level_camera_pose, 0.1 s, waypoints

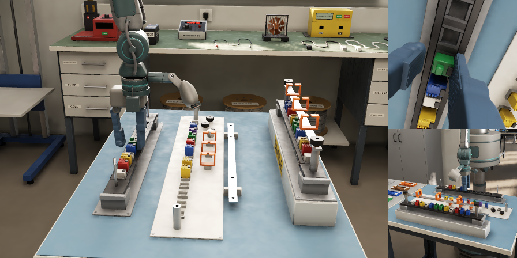R -139 453 1018, 0 100 0, 100 0 -6, 33. Base. Camera 504, 0 38 93, 100 -1 0
R465613505500600500600500494033 B500500500

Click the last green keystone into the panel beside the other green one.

R467606506500600500600500493033
